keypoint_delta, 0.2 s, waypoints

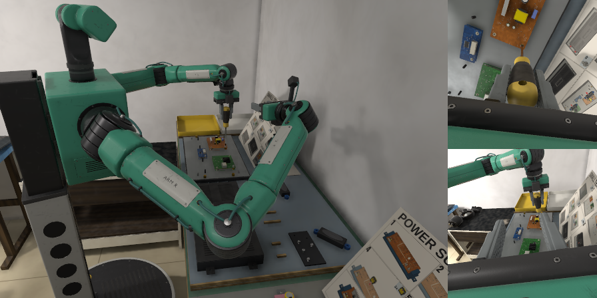R 135 303 941, -41 14 90, 91 0 41, 49. L 23 484 1318, 1 100 1, 93 -1 37, 33. Base. Camera 684, 1 45 89, 100 -3 0

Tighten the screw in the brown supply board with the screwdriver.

R500500500 L501503501470500481529499516 B500500500
